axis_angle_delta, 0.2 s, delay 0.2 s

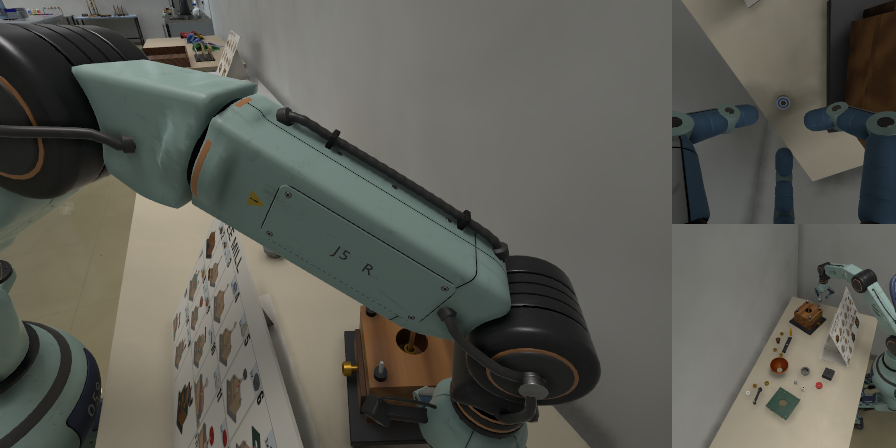R 488 -361 859, 0 1 -100, 86 51 0, 46, tips 0 -35 138, 25 14 133, -25 14 133. Base. Camera 316 -458 1303, 30 76 -57, 93 -37 -1

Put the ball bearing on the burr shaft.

position: 1.7 -0.6 -6.4; rotation: -0.23 -0.04 0.97 3.3; gripper: 4.0; thumb: 0.0 0.1 -0.1; index: -0.2 -0.1 0.0; middle: 0.2 -0.1 0.0
base: 0.0 0.0 0.0
